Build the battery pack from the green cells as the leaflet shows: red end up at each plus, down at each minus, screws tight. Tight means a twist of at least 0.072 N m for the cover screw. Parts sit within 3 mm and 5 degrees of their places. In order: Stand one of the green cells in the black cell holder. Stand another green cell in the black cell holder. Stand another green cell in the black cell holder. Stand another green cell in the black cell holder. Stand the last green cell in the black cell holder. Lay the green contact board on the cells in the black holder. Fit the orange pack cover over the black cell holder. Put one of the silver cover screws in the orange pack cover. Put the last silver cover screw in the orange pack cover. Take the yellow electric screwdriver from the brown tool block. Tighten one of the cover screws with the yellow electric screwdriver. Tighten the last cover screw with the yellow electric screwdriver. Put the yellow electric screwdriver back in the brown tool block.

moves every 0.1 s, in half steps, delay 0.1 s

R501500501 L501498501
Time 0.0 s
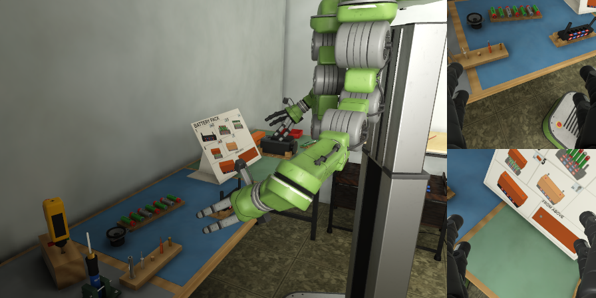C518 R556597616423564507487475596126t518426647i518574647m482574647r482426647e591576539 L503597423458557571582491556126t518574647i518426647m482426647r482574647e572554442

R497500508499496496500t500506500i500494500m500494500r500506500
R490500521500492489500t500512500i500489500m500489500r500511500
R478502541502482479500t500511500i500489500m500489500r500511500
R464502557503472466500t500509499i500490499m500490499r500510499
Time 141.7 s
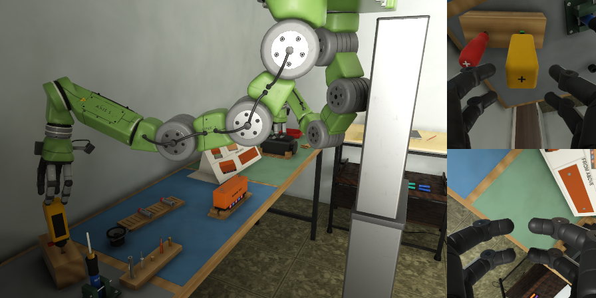C518 R552599595488594533468465588014t518485631i518515631m482514630r482485630e583575510 L390593439481597485564500423059t519538647i518463647m482462647r482537646e474555435

L501568496
L500560497
L503546500
L503528500t500497500i500503500m500503500r500497500
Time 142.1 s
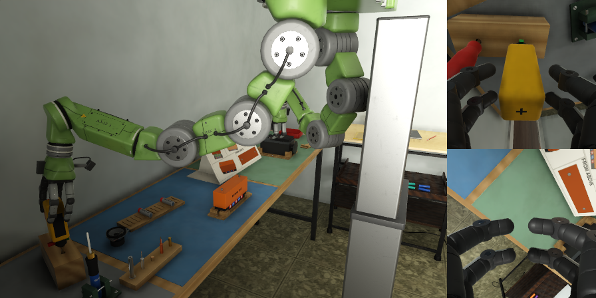C518 R552599595488594533468465588014t518485631i518515631m482514630r482485630e583575510 L389604438483597484564499423059t519538647i518463647m482462647r482537646e475559435

L503512500t500495500i500505500m500505500r500495500
Lt500495500i500505500m500505500
L503500500t500495500i500505500m500505500r500495500
Lt500495500i500506500m500505500r500495500
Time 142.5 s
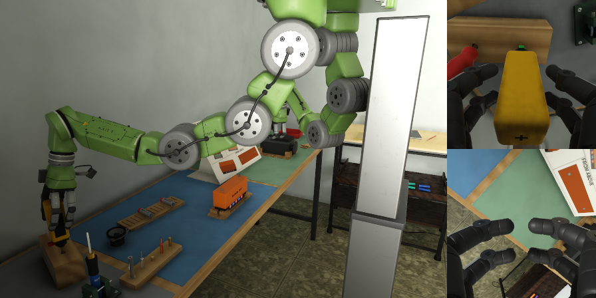C518 R552599595488594533468465588014t518485631i518515631m482514630r482485630e583575510 L389610438483597484564499423051t519534647i518467647m482466647r482534646e476560434

Lt500495500i500506500m500505500r500495500
Lt500494500i500506500m500505500r500495500
Lt500494500i500506500m500505500r500495500
Lt500500499i500501500m500501500r500495500
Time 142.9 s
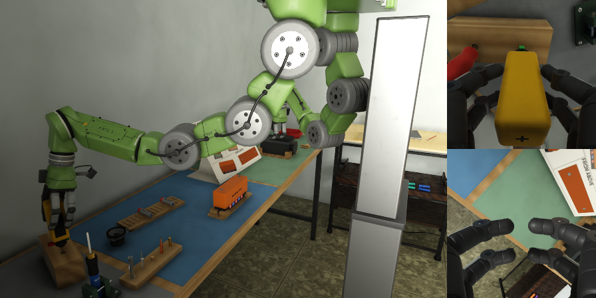C518 R552599595488594533468465588014t518485631i518515631m482514630r482485630e583575510 L389610438483597484564499423040t519528647i518472647m482472647r482528647e476560435

Lt500486495i500521493m500519494r500481494
Lt500472488i500539481m500538482r500464483
Lt500463481i500551468m500550470r500452471
Li500550470
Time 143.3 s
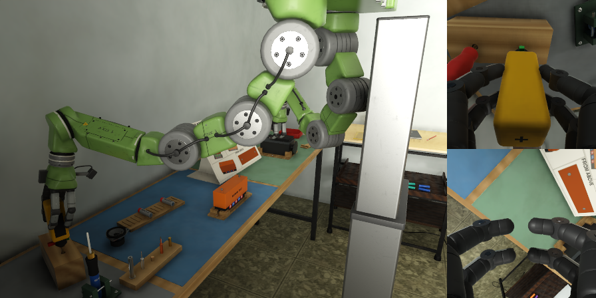C518 R552599595488594533468465588014t518485631i518515631m482514630r482485630e583575510 L389610438483597484564499423035t519526646i518474646m482474646r482525646e476560435

L503494497t500464482m500548472
Lr500454473
hold
L503494500
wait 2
L503484500
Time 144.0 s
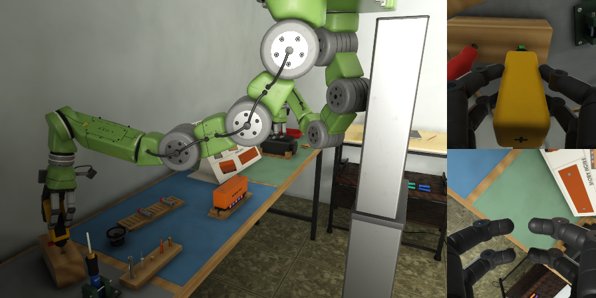C518 R552599595488594533468465588014t518485631i518515631m482514630r482485630e583575510 L389610438483597485564499423035t519525646i518474646m482474646r482525646e476560434

L503470500
L503450500t500467485i500547473m500546475r500456476
L503432500t500468485i500546474m500545476r500457477
L507422504500502503500t499465483i500550470m500548472r500454473
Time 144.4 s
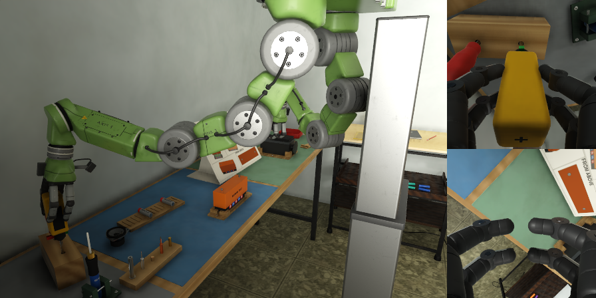C518 R552599595488594533468465588014t518485631i518515631m482514630r482485630e583575510 L389605438483597485564499423035t519525646i518474646m482474646r482525646e475559434

L515422513500506503500
L532430533500516506500
L549438553501526507500i500549470
L568450573501538510500
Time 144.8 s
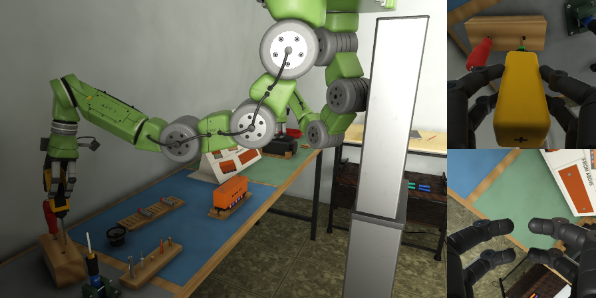C518 R552599595488594533468465588014t518485631i518515631m482514630r482485630e583575510 L393589443478597486558502419035t518525646i518475646m482474646r482525646e477556436

L578458586501544513500
L586470592500548514500
L588478593497550514500
L590486593496552513500
